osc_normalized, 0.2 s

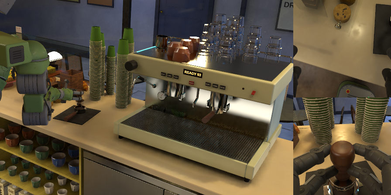R 714 121 129, 96 -4 -26, -4 -100 0, 26, tips 19 -21 146, 18 22 146, -18 15 145, -18 -14 144. L 489 313 254, 45 12 -88, 26 -96 0, 126, tips 18 74 147, 18 -74 147, -18 -74 147, -18 74 147. Camera -868 -1275 901, 81 47 -35, 52 -85 6

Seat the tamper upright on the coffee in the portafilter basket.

[-0.004, 0.000, -0.013, 0.000, 0.000, 0.000, 0.82, 0.000, 0.000, 0.000, 0.003, -0.006, -0.006, 0.000, 0.000, 0.000, 0.000, 0.000, 0.000, 0.000, 0.000, 0.000, 0.000, 0.000, 0.000, -1.00, 0.000, 0.000, 0.000, 0.000, 0.000, 0.000, 0.000, 0.000, 0.000, 0.000, 0.000, 0.000]
